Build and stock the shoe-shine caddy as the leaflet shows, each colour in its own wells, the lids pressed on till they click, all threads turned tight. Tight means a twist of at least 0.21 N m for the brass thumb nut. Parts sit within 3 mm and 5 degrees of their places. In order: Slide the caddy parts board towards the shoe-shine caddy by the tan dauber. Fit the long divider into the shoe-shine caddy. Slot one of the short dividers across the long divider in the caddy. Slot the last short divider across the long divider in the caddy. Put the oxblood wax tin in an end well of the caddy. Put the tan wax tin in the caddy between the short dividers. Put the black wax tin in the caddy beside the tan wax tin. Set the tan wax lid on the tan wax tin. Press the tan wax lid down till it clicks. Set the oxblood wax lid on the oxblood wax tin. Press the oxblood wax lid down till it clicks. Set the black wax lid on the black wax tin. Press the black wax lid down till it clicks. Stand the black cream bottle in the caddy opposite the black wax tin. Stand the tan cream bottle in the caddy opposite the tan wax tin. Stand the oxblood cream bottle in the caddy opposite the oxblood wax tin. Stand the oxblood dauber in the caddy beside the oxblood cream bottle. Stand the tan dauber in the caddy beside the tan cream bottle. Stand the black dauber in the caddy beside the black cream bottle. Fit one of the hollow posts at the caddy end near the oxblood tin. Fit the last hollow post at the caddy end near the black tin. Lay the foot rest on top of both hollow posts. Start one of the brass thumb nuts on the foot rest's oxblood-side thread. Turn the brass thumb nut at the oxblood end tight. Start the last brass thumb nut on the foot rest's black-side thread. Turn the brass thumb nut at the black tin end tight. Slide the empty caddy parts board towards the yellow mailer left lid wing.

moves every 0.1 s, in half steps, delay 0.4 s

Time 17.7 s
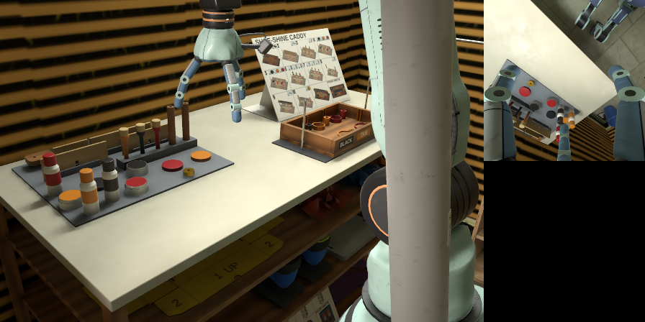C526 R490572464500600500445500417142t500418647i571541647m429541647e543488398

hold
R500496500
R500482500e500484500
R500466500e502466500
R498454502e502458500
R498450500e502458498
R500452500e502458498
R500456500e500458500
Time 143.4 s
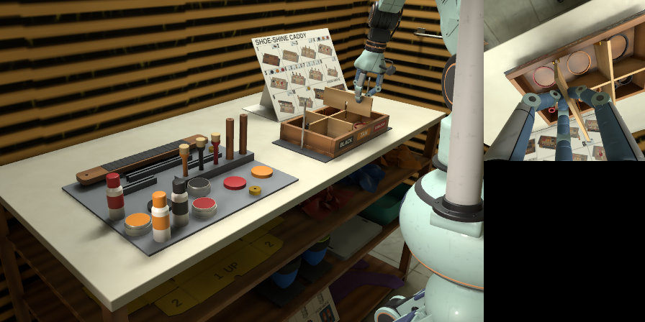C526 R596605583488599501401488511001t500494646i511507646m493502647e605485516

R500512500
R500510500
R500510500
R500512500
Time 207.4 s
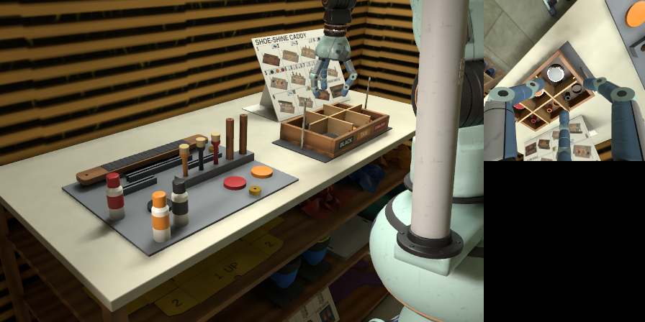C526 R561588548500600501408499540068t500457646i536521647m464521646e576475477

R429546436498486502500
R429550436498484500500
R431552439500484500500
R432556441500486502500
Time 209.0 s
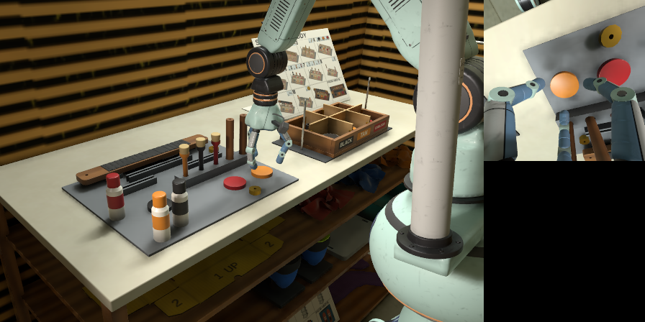C526 R516623508500600500400500505068t500458646i536521647m464521646e549487476

hold
R500512500
R500526500
R500528500
R500520500
R500510500
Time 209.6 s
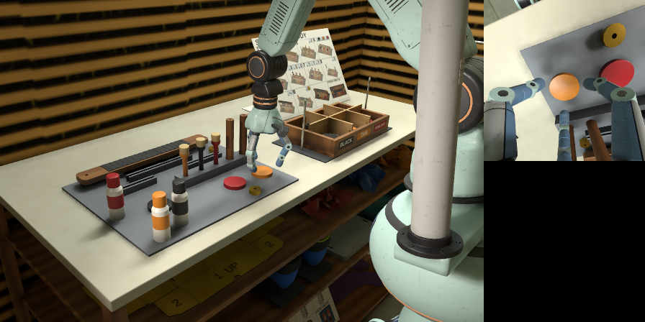C526 R516625508500600500400500505068t500458646i536521647m464521646e548487477

hold
hold
Rt500505500i496498500m504498500
hold
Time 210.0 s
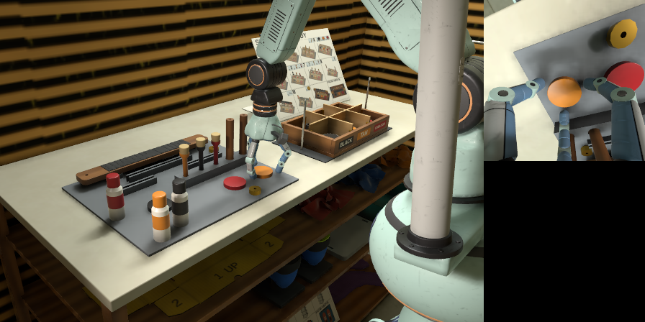C526 R516630508500600500400500505068t500458646i536521647m464521646e546491479

Ri496498500m504498500
Rt500505500i496497500m504498500
Ri496497500m504498500
Rt500504500i496497500m504498500
Rt500504500i495498500m504497500
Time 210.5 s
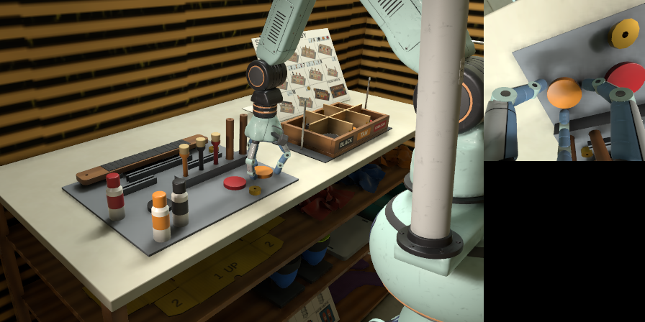C526 R516631508500600500400500505061t500462646i534520647m467519647e546491480

Rt500502499i497498499m503498499
Rt500505499i492496498m507496498
hold
Rt500505499i493496498
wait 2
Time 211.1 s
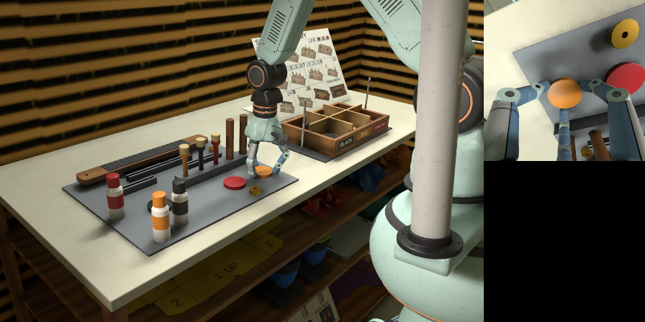C526 R516631508500600500400500505053t500465646i530517647m470517647e546491480

R504486501
R512472502500496500500
R533468507500488500500
R556472514500482500500
R576474520500476500500
R587476522498472500500
R592476527498470500500
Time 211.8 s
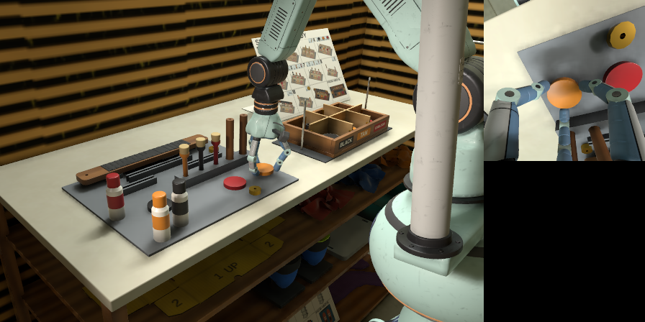C526 R517628509500600500400500503053t500466647i530517647m470517646e548489478

R594476532500468498500
R590474537502468498500
R589472543500468498500
R585472552500466498500
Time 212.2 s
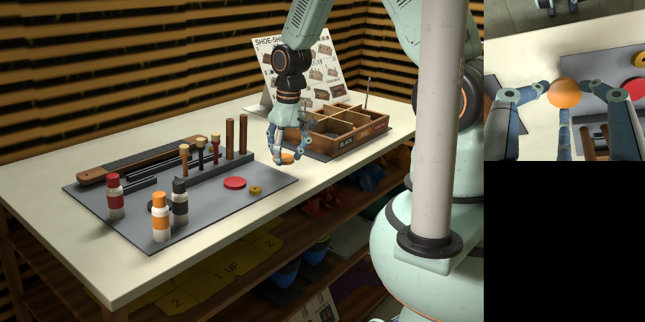C526 R533622512499600500401499486053t500466647i530517647m470517646e558483478

R582474560500466498500
R574472566500468498500
R567472573500468498500
R559474580500468498500
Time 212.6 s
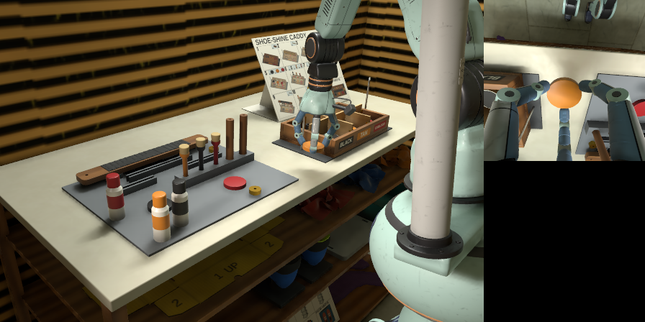C526 R550617519499600500406499466053t500466647i530517647m470517646e569478478

R552474584500468498500i494495498m506496498
R547474589502468498500
R543478590502468498500
R536488591500470498500
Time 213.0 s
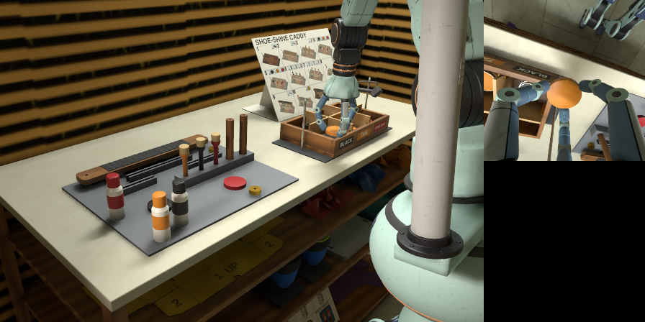C526 R568610532499600499417499444053t500466647i530517647m470517646e577478482

R531498586500472498500
R525514575502474500500
R518528559502478500500
R511536537502484500500
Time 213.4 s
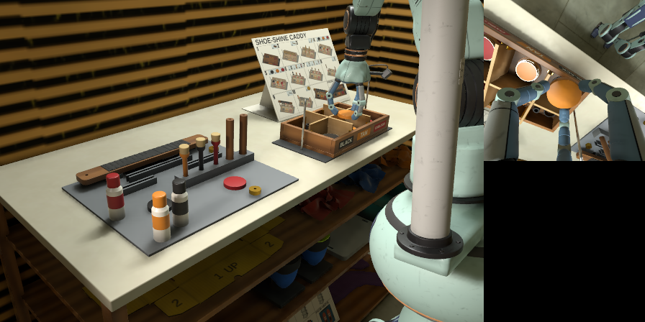C526 R579605551500600499434499425052t500466647i530516647m471517646e582483490

R506536522502488500500
R504530511
R502522502
R500510500
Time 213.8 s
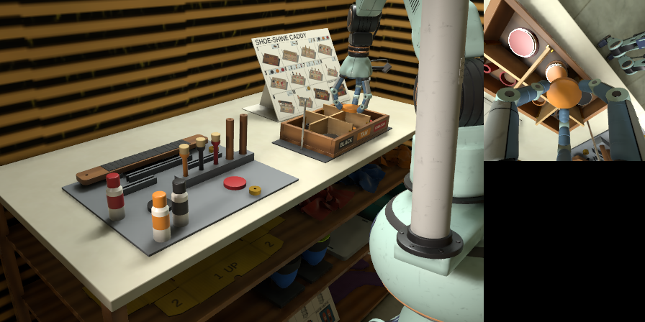C526 R586606569500600499451499413052t500466647i530516647m471517646e584492501

hold
hold
hold
hold
